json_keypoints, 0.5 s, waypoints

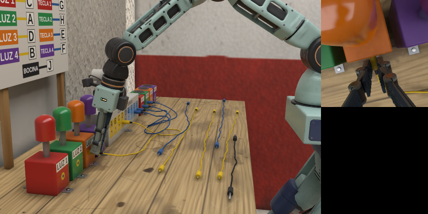R 662 154 857, 25 -1 -97, -6 -100 -1, 12. Base. Camera 348 1149 1205, 13 -97 -22, -99 -14 1
{"arm": {"points": [631.4, 155.2, 973.3, 662.7, 170.2, 857.3, 660.7, 137.9, 857.1]}, "base": [0.0, 0.0, 0.000]}

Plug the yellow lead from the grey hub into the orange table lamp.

{"arm": {"points": [629.6, 155.9, 974.4, 661.3, 179.5, 858.4, 658.4, 130.0, 858.1]}, "base": [-0.1, 0.1, 0.000]}
